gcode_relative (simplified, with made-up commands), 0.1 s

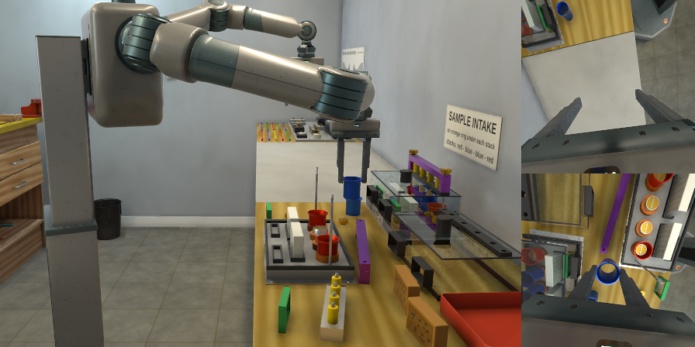R 617 -248 161, 1 1 -100, -92 40 0, 53. L 750 275 327, 0 0 -100, -89 46 0, 128. Base. Camera -164 -1388 483, 39 89 -22, 92 -40 0

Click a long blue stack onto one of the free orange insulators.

T1 G91 G1 X-22.4 Y-20.4 Z-1.5 A0.0 B0.0 C0.0 S43.5
T2 G91 G1 X0.0 Y-0.3 Z0.1
